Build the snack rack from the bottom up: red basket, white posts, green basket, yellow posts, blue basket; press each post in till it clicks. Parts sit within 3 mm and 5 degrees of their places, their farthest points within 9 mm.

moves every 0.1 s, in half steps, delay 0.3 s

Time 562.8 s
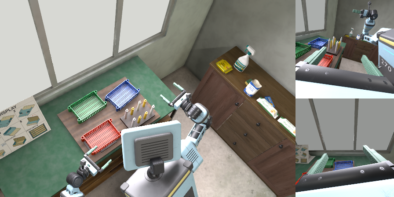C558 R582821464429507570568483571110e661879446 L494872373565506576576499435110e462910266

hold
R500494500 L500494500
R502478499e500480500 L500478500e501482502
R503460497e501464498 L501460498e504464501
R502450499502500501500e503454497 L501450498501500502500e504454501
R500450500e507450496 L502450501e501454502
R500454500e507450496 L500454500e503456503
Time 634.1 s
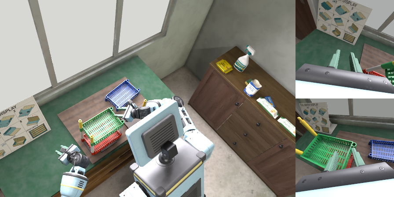C558 R510867443425560528534498594042e608868466 L429876377433557547557500582030e458855275

R550566567502512501500
R549566566500512503500
R550570564499512502500
R547568559500512500500
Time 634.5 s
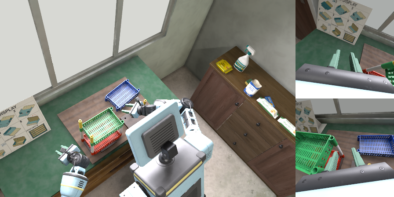C558 R522880458428559535543499590042e628874468 L429876377433557547557500582030e458855275

R534566543502508501500
R520564525502506501500e532516488
R508564512
R502562504
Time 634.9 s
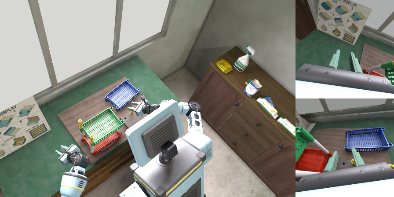C558 R533895472430558542551499586042e644880465 L429876377433557547557500582030e458855275

R500552500
R500536500
R500520500
hold
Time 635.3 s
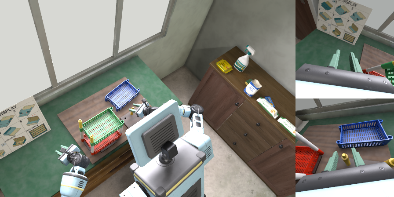C558 R535909476431558544553499585042e649885462 L429876377433557547557500582030e458855275

R500502500
hold
hold
hold
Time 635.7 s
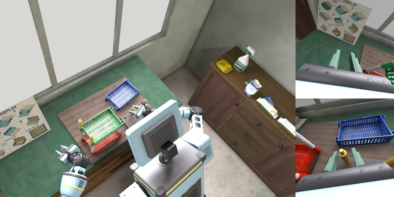C558 R535914476431558544553499585042e650887461 L429876377433557547557500582030e458855275

R500500500500500500460
R500500500500500500460
R500500500500500500465
hold
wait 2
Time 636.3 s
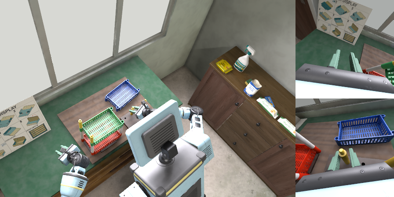C558 R535915476431558544553499585021e650887461 L429876377433557547557500582030e458855275

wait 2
R502486501
R500470500
R498448499
R493430496e486468517
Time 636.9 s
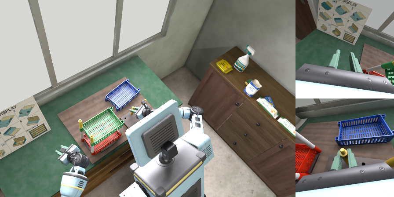C558 R535914476431558544553499585018e650887461 L429876377433557547557500582030e458855275

R476420488498498499500e467466519
R465416480e449472519
R454418476500498500500e437476517
R451420474500496500500e430474514
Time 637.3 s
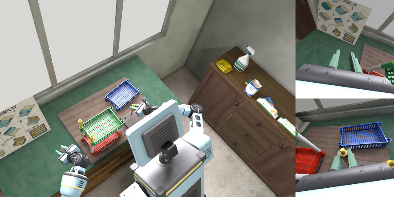C558 R534902476431558544553499585018e648883463 L429876377433557547557500582030e458855275

R450416472e429470512
R450418472500498503500e427464508
R449418474502498501500
R450418475500496500500
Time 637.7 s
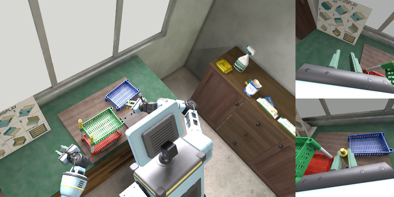C558 R524883470430558542551499586018e635877467 L429876377433557547557500582030e458855275

R450420472
R445424471500498500500
R438444468502496501500
R437466466500496503500
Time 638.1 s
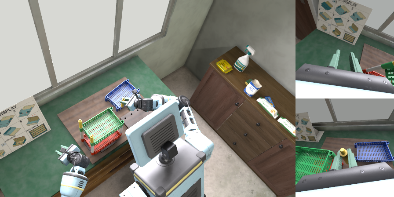C558 R511863463429558540549500587018e614866468 L429876377433557547557500582030e458855275

R451486474
R469498484500498500500
R485504493
R494502498
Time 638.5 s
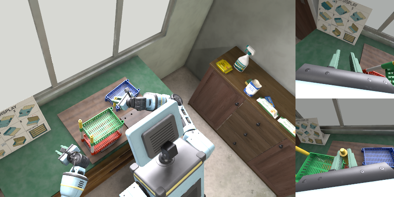C558 R500854457428557539547500588018e602860465 L428876377433557547557500582030e458855275

R498502499
hold
hold
hold
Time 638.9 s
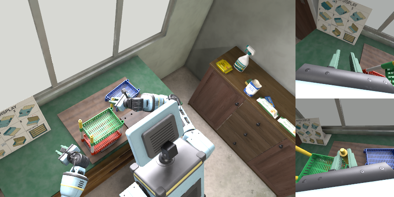C558 R497855456428557538547500588018e598860463 L429876377433557547557500582030e458855275

R499510502
R496518502500498500500
R496522502
R497524500
R497524500
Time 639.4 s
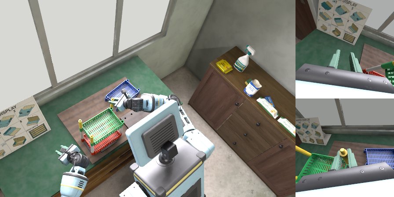C558 R496856456428557538547500588018e598860463 L429876377433557547557500582030e458855275

R500524500
R500530500
R497532500
R496536502
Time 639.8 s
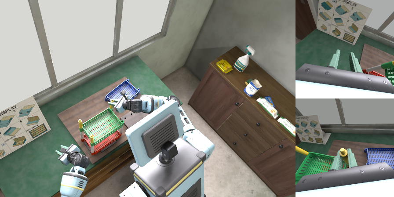C558 R496861456427557538546500589018e599863463 L429876377433557547557500582030e458855275

R496546502
R496548502500500497500 L497502503
hold
hold
